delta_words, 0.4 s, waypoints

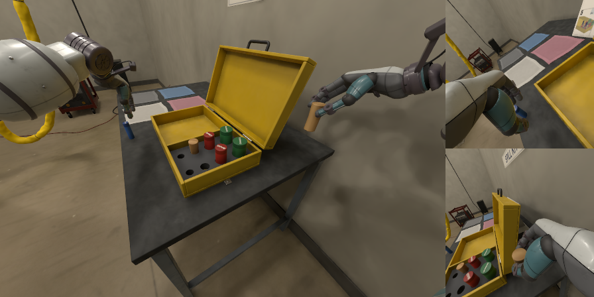R 284 182 430, -70 71 10, 14 0 99, 30, tips 22 32 153, 30 83 154, 6 83 155. L -404 278 623, 1 100 0, 40 0 -92, 49, tips 21 -24 153, 30 -93 155, 5 -93 154. Base. Head -22 38. Camera 442, 0 61 79, 100 0 0

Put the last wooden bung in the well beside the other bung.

R left 99 up 25 near 27 tipaway 0 close 14t502523494i499486496m500490497 L left 59 down 18 away 27 ccw 2t500500500i500500500m500500500 B500500500
